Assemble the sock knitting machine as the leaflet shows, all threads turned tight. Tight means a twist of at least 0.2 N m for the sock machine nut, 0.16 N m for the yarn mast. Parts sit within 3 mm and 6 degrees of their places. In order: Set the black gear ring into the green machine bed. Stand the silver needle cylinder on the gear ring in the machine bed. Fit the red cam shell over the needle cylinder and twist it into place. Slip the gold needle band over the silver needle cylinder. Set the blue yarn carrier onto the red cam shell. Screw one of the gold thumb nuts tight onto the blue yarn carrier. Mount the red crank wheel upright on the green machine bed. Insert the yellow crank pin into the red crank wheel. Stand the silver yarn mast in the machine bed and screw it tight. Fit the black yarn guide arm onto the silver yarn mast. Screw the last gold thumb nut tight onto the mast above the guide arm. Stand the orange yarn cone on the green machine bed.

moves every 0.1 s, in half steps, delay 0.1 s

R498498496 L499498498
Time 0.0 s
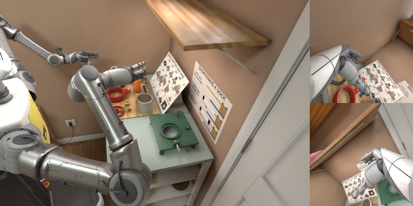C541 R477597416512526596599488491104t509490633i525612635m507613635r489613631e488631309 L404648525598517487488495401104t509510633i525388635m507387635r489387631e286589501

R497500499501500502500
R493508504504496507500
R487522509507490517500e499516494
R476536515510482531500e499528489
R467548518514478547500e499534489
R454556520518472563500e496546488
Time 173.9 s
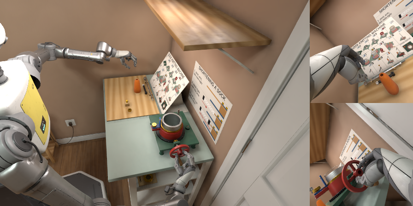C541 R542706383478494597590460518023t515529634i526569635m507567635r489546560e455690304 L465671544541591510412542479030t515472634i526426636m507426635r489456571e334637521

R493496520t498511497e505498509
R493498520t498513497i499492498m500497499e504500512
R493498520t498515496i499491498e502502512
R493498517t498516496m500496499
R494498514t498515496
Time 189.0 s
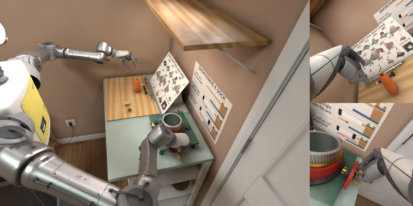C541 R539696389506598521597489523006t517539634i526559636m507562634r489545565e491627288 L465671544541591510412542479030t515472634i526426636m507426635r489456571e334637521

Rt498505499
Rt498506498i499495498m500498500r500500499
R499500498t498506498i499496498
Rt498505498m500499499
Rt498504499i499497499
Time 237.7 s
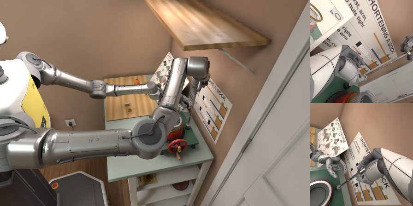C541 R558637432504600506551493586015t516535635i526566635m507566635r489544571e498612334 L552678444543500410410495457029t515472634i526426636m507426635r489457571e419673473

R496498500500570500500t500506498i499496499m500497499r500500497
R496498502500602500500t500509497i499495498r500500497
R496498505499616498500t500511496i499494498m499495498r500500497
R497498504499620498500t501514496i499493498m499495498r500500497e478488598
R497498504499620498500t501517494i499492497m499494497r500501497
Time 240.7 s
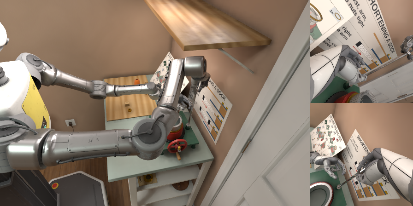C541 R557637432505600505565493576011t516537633i526565635m506563634r489543567e498611333 L552678444543500410410495457029t515472634i526426636m507426635r489457571e419674474

R497498504499618498500t501518494m500492497r500501497
R498498505499620498500t501516495i498491497m500493497r500501497e476484611
R497498504499618498500t500514496i499494498m500495498r500501497
R497498504497606499500t500513496i499495498m500496498r500501497
R497500504497588499500t500512497i499497499m500497499e442476633 Le507500496
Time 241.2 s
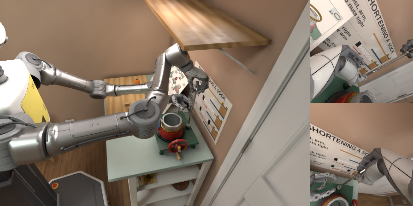C541 R558637432507600500599493484012t516535634i526563635m507563635r489545562e494609352 L552678444543500409410495458029t515472634i526426636m507426635r489457571e419673473

R499500503497578499500t500510497i499498499m500498499r500501499e428460632
R497498499497556499500t500505499i500499500m500499500
R497496499499530498500t500501500i501500500r500499501
R496500497499492498500t500499500m500499500r500499501
R495500496499456498500i500501500m500499499e544530433 Le505496497
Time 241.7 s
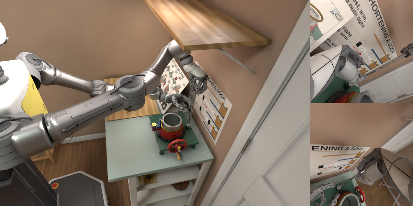C541 R558637433505600496580493441014t516534634i526564635m507565636r489545561e482602377 L552678444543500410410495457029t515472634i526426636m507426635r489457571e419674473

R495500491500436500500t500499500m500499499
R496500493501424502500t500498500i500503500m500500499e548540404
R495498496501406502500t499497499i500504500m500503499
R495500496501390502500t500497499i500503500
R496498493501382502500t500499500m500503500
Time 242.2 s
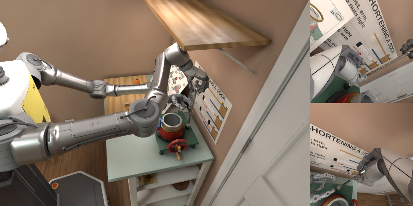C541 R558637433508600499600492502020t515531634i526567635m507567634r489545562e494610354 L552678445543500410410495457029t515472634i526426636m507426635r489457571e419674474

R498498492501380502500i500501500r500499504e519508413
R499498494503378501500i500502501m500502501r500499506e512498437
R500496496503394501500t500502500i500499500m500499500r500499509
R501496497504436500500t501505500i500496500m500496500
R497496499503474501500i500495500
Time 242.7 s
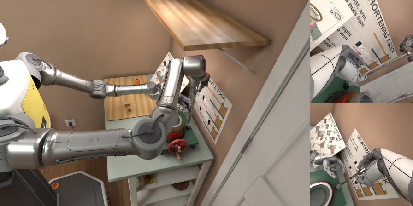C541 R557637432505600504560494580022t515531634i526569636m507569635r489543568e498611334 L552678444543500410410495457029t515472634i526426636m507426635r489457571e419674473

Rt501504500m500496500
Rt500504499m500500499
R497500499500502500500t501512496i499495498m500497498r500500497
R497500499500516500500t501515495i498493497m500495497
R496500500500556500500t501513495r500500497
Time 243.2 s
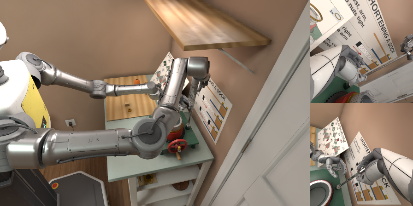C541 R558637432504600506551493586013t516536634i526565635m507565634r489543570e498611334 L552678444543500410410495457029t515472634i526426636m507426635r489457571e419674473

R496498502500596500500t501516495i498491497m499493498r500500497
R496498505500614500500t501520493i498488496m499491497r500500497
R496498505499618498500t502521493i498487496r500500497
R497498504499620498500t501520493i498489496m500493497r500501497
R497498504498616496500t501519494i498490497m500494498r500501497e459478635
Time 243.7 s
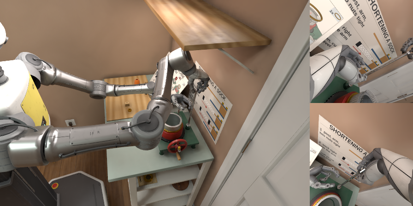C541 R557637432506600502598494517011t516537634i526564635m506563634r489543565e497611343 L552678444543500410410495457029t515472634i526426636m507426635r489457571e419674473

R499498503496600497500t501518494i498492497m500496498r500501497
R499498503497584499500t501516495m500496499r500501497e437468632
R499500503497570499500t500512496i499495498m500497499r500501499e425462627
R498498501499546498500t500504499i500498500m500499500r500500501
R497498499499516498500t500499500i500501500m500500499r500499502
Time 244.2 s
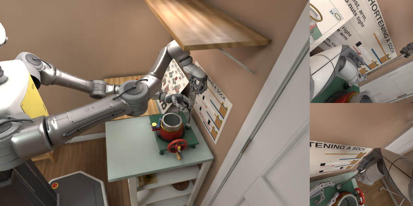C541 R557637432505600496582493444012t516536634i526564635m506564634r489545561e485604373 L552678444543500410410495457029t515472634i526426636m507426635r489457571e419674473

R499500498499476498500m500500499e523522467
R497500495500446500500t500499500i500501500
R496498493502432499500t500499500i500502500m500499500e553542401
R495498491500418500500t500497500i500504500m500502500e548538399
R494498494501398502500
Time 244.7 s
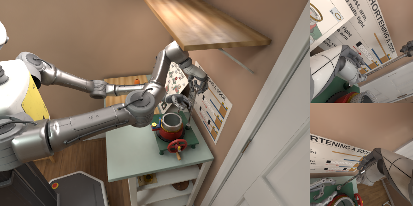C541 R558637433507600497594492467016t516533634i526565635m506565634r489544563e490608364 L552678444543500410410495457029t515472634i526426636m507426635r489457571e419673473

R496496493501384502500
R498498492501380502500i500502500m500502500r500500503
R499498494501380502500r500499505
R500496496503380501500m501502501r500499508
R501496497504408500500t501504500i500497500m501498501
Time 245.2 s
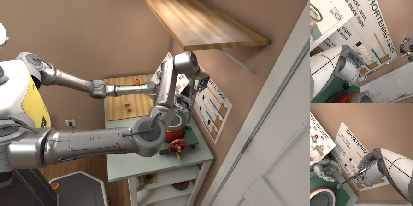C541 R557638432505600503575494566022t515531634i526570635m506569634r489543567e498614338 L552678444543500410410495457029t515472634i526426636m507426635r489457571e419673473

R499494498504452500500m500497501e501490497
Rt501504500i500496500m500495500
Rt500499500i500501500m500499500
Rt501509498i499497499m500497498r500500498
Rt502519493i499492497m499492496r500500497
Rt503527489i498487496m499487494r500500497
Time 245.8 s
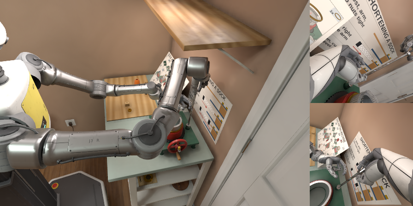C541 R558637432504600506550493586017t516534634i526567635m507566635r489543572e498612334 L552678444543500410410495457029t515472634i526426636m507426635r489457571e419674473

Rt502525490r500500497
Rt503529488i497485495m500487494r500500497
Rt503533485i497483493m500486493r500500497
R496498500500512500500t504534484r500500497
R496498500500552500500t504535483i497482493m499485493r500501497
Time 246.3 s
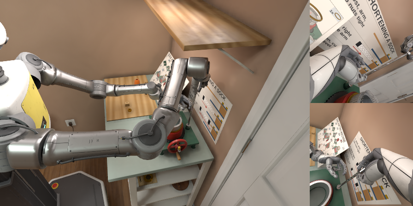C541 R558637431504600506551493586011t516537633i525565635m507563634r489543567e498612334 L552678444543500410410495457029t515472634i526426636m507426635r489457571e419674473

R495498503500592500500t504535483r500501497
R496498505499614498500t504535484r500501497
R497498506499620498500t504535483m498484492r500501498
R497498506499620498500t504535483r500501498
R497498504499610498500t504536483r500502499
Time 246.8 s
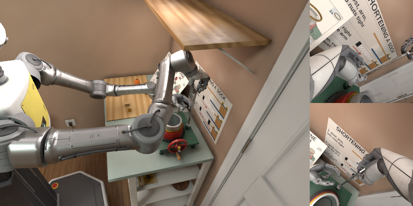C541 R557637432506600502595494530011t516537634i525564634m508564635r489545562e497613343 L552678444543500410410495457029t515472634i526426636m507426635r489457571e419674473

R497498499498570496500t504536483i498487495m498482491e472482588
R497498495498530496500t504535483m498480490
Rt503534484i498491496m499478489
Rt503533484
Rt502524490i498494497m503484492
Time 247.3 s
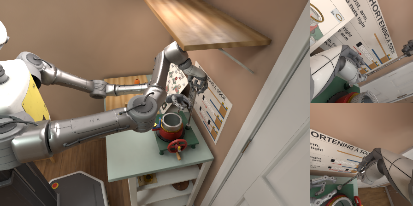C541 R557637433508600499597492479006t517540633i525558633m503566635r489546561e492610359 L552678445543500410410495457029t515472634i526426636m507426635r489457571e419673473

Rt500507498i500497499m501495498
Rt500499500i500499500m499500500
Ri501500500m499500500
R500498491t500500499m499501500
Ri500501500
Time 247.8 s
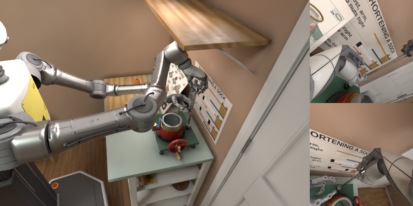C541 R557637433508600498597492478010t516537634i526560634m503567636r489546561e492610359 L552678445543500410410495457029t515472634i526426636m507426635r489457571e419673473

Rt500498500i500504500m499503500
Rt499493500i500509501m501506500r500499503
Rt499492501i500511501m503505500r500499506
Rt499493500i499510501m503502499r500499506
Rt500498501i499504501m503499500r500499506
